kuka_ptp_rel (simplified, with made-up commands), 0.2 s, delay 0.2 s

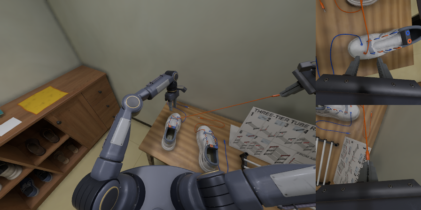R joints 78 33 91 48 -57 107 -110, 403 -578 1214, 22 1 -97, 97 -4 22, 2. L joints -17 82 49 30 -46 102 -84, 538 -111 957, -35 -12 -93, -76 62 21, 44. Torso joints 527. Base. Head 0 49. Camera 52 -3 1538, 66 0 -75, 0 -100 0

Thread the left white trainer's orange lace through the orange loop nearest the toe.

R: PTP_REL {A1 0.05, A2 -0.88, A3 -1.39, A4 1.08, A5 2.06, A6 -0.85, A7 1.80}
R: GRIP(0.0)
L: PTP_REL {A1 0.44, A2 -0.64, A3 -0.01, A4 1.48, A5 -0.06, A6 -0.69, A7 0.52}
L: GRIP(12.7)
